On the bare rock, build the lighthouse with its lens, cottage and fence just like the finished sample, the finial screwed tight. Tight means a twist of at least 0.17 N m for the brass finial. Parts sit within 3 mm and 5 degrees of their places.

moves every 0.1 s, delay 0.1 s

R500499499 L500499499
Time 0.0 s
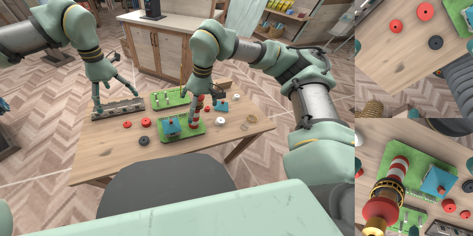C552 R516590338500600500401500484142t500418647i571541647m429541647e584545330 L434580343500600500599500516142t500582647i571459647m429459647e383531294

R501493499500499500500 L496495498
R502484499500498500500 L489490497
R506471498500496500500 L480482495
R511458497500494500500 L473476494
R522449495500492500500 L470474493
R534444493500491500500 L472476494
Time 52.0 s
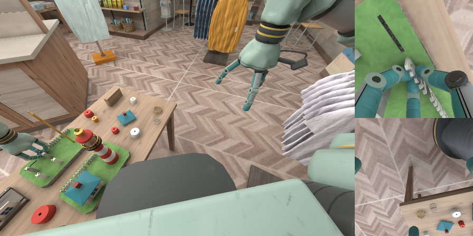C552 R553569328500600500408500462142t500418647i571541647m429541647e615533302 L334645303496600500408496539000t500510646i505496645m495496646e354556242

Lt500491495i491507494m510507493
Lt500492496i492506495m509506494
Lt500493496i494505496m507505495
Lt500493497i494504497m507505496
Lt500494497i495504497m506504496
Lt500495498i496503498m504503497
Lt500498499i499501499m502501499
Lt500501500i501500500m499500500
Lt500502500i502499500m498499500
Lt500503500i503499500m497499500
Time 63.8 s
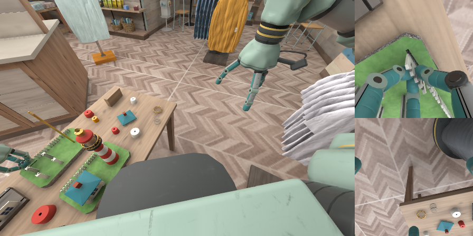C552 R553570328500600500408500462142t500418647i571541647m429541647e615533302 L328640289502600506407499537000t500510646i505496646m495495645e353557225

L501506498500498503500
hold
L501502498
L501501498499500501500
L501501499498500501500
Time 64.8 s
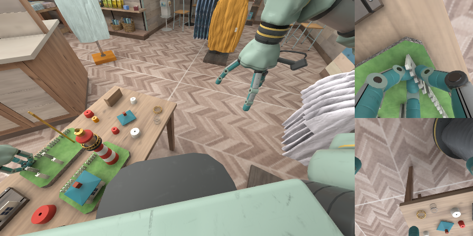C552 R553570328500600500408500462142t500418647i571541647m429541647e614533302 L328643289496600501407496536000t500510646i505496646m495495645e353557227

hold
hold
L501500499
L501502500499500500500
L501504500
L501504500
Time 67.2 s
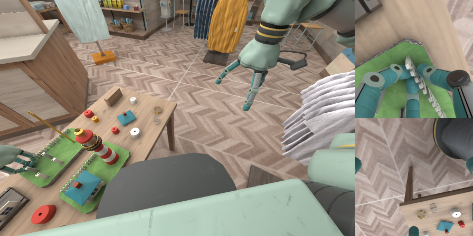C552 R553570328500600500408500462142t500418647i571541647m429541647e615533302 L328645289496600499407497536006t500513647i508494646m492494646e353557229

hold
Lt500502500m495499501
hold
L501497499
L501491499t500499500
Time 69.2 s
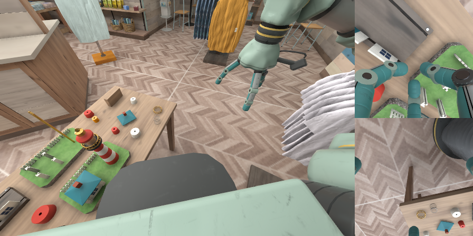C552 R553570328500600500408500462142t500418647i571541647m429541647e615533303 L331625262500600500424500565020t500518647i515491646m484491647e357564196

hold
L501498499500500500500
B501499500
B505496509
B513490525
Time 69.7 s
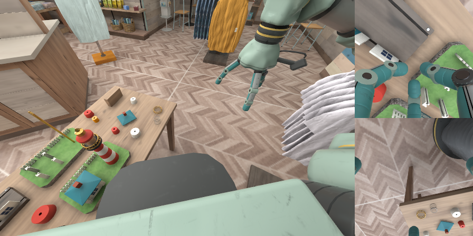C552 R553569328500600500408500462142t500418647i571541647m429541647e615533303 L331625262500600500425500566020t500518647i515491646m484491647e357564196

B522483544
B529477558
B534474567
B536474570
B534475566
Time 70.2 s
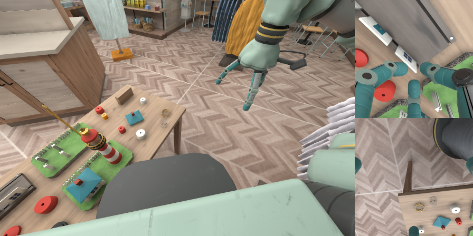C552 R553564337500600500409500459142t500418647i571541647m429541647e615528313 L333619263500600500423500563020t500518647i515491646m484491647e361558199

B528479555
B520485540
B510492522
hold
hold
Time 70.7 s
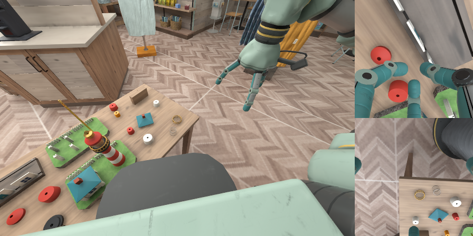C553 R555566330500600500408500460142t500418647i571541647m429541647e616529305 L334621259500600500423500564020t500518647i515491646m484491647e361560193

hold
hold
hold
hold
hold
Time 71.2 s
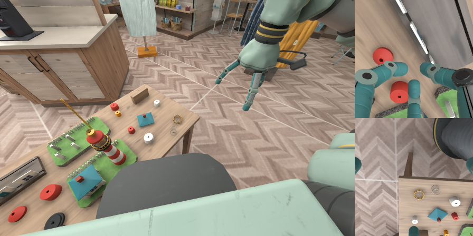C552 R555566330500600500408500460142t500418647i571541647m429541647e617529306 L334621261500600500424500565020t500518647i515491646m484491647e361560196

hold
hold
hold
hold
L496502499t500502500i502499500m499499500
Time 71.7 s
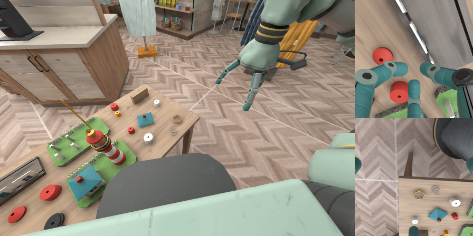C552 R555566330500600500408500460142t500418647i571541647m429541647e617529306 L334621261500600500424500565020t500518647i515491646m484491647e361560196

L490507497m498499500
L483514496
L480518495m499499500
L482520496
L486518497
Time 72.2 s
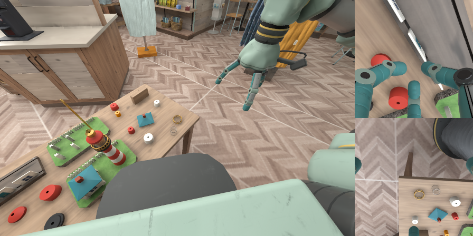C552 R555566330500600500408500460142t500418647i571541647m429541647e617529306 L330625260501600500424500565023t500520647i517490646m483490647e361560197

L492512498
hold
hold
hold
hold
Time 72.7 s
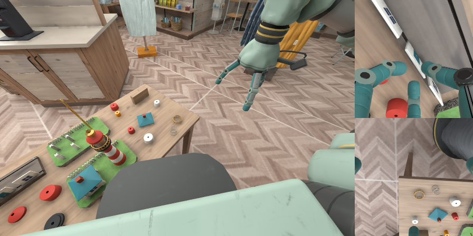C552 R555566330500600500408500460142t500418647i571541647m429541647e617529306 L326630259500600500424500565024t500520647i517490646m483490647e360560198

hold
hold
L501499499
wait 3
L501503499
L501509499500499501500
L501517499
L501522499
L501523499
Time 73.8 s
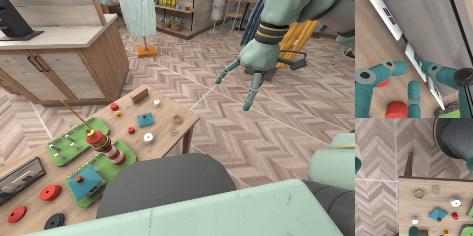C552 R555566330500600500408500460142t500418647i571541647m429541647e617529306 L326633259500600500423500564024t500520647i517490646m483490647e360560199

L501520499
L500513499
hold
hold
hold
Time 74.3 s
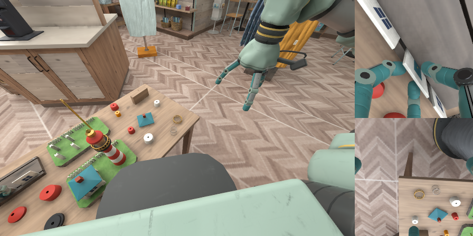C552 R555566330500600500408500460142t500418647i571541647m429541647e617529306 L326640259499600500423500564024t500520647i517490646m483490647e360560201

hold
Lt500496500i497502500m504502500
Lt500495500i496502500
Lt500495500i496502500m504502500
Lt500495500i496503500m505503500
Lt500495500i496503500
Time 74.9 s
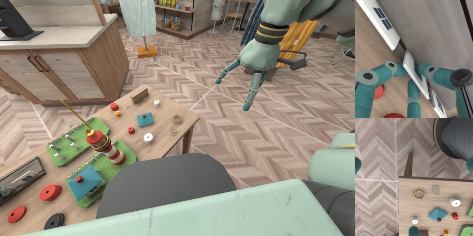C552 R555566330500600500408500460142t500418647i571541647m429541647e617529306 L326640259499600500423500564016t500515647i514492647m486492647e360560201

Lt500495500i496503500m505503500
Lt500495500i496502500m505503500
Lt500500499i495503500m501501500
Lt500495497i494504496m506504496
Lt500486492i486510489m515510489
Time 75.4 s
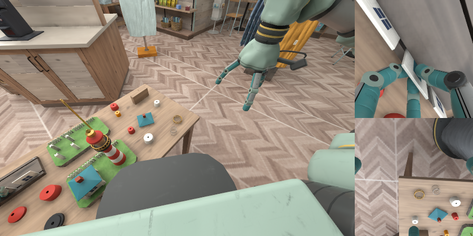C552 R555566330500600500408500460142t500418647i571541647m429541647e617529306 L326640259499600500423500564006t500511648i509494647m491494648e360560201

Lt500479488i479513482m523514482
Lt500478487i479513483m522514482
L502497500i480513484m522514482
L502491500i479513483
L501484501
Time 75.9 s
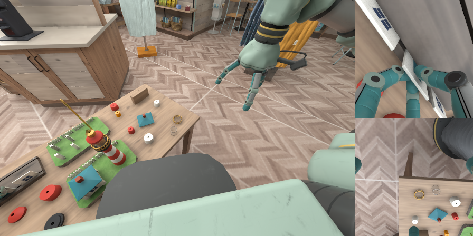C552 R555566330500600500408500460142t500418647i571541647m429541647e617529306 L326640259499600500423500564000t500509646i505495644m495495645e360560201

L498476509
L493470521
L490468538
L490468553
L495470565
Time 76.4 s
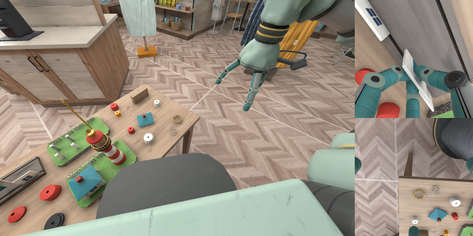C552 R555566330500600500408500460142t500418647i571541647m429541647e617529306 L323632266499600500423499564000t500509646i505495644m495495645e359558204

L501472571
L512473572e499480567
L522475570e502481563
L534478565e504483555
L545480560e506485546
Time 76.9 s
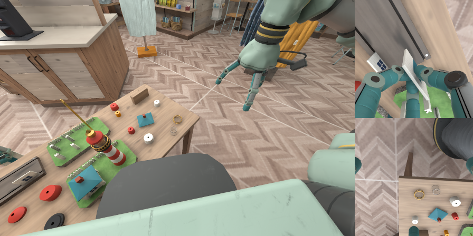C552 R555566330500600500408500460142t500418647i571541647m429541647e617529305 L326622292500600500423500564000t500509646i505495644m495495645e356551227

L555485551e506488537
L562489543e506490530
L562494532
L558499523
L547504514
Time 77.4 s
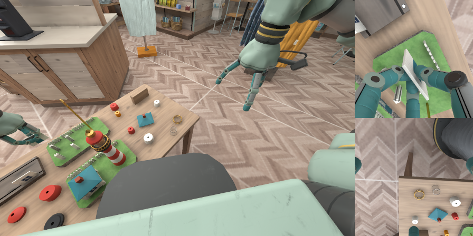C552 R555566330500600500408500460142t500418647i571541647m429541647e617529305 L346618310499600500423499564000t500509646i505495644m495495645e358546241

L535508508
L521507503
hold
hold
hold
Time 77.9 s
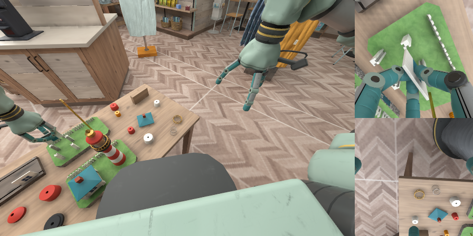C552 R555566330500600500408500460142t500418647i571541647m429541647e617529305 L357620313499600500423500564000t500509646i505495644m495495645e359546244

hold
L501502499502500501500
L501506499503500502500
L501508499
L501506499
L501505499
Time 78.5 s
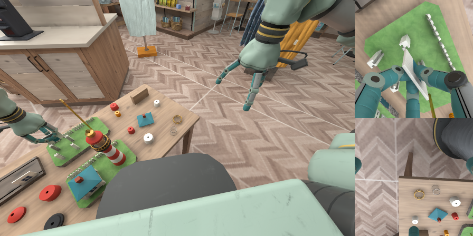C552 R555566330500600500408500460142t500418647i571541647m429541647e617529305 L357622314498600502423497564000t500509646i505495644m495495645e358547243

L501504499
L501504499
L501503499
hold
hold
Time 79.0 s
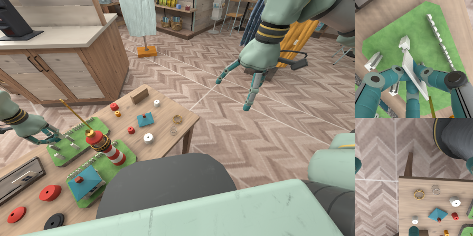C552 R555566330500600500408500460142t500418647i571541647m429541647e617529305 L357624314498600502423497564000t500509646i505495644m495495645e358548243

hold
hold
hold
L500500499
L500503499499500500500
L500510500
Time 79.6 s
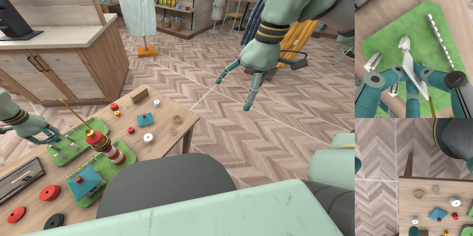C552 R555566330500600500408500460142t500418647i571541647m429541647e617529305 L357625314498600502423497564000t500509646i505495644m495495645e358548243

L500517500
L500522499
L500524499
L501522499
L501518499
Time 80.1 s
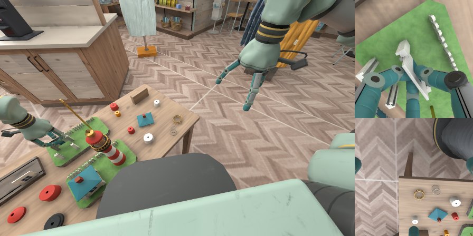C552 R555566330500600500408500460142t500418647i571541647m429541647e617529305 L356631314498600501423497564000t500509646i505495644m495495645e359550245

L501511499
hold
L501501499
hold
hold
hold
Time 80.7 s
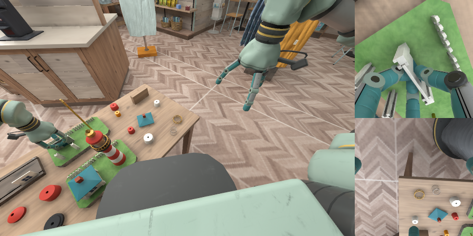C552 R555566330500600500408500460142t500418647i571541647m429541647e617529305 L356636314498600502423497564000t500509646i505495644m495495645e359552246

Lt500485491i484511488m516511488
Lt500495497i494504496m506504496
Lt500501500i501500500m499500500
Lt500502500i502499500m498499500
Lt500503500i503498500m497499500
Lt500503500i503498500m497498500
Lt500508500i509496501m491496501
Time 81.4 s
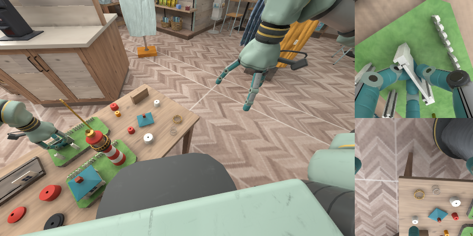C552 R555566330500600500408500460142t500418647i571541647m429541647e617529305 L356636314498600501423497564005t500512646i508494645m493494645e359552246

hold
Li506498501
Lt500501500i503499501
L501497499m498500501
L501491499
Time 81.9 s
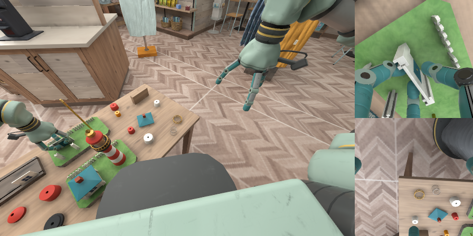C552 R555566330500600500408500460142t500418647i571541647m429541647e617529305 L356636314498600501423497564022t500520647i516490646m484490646e359552246

L500482499
L500470497
L497461493
L490461477
L482467459
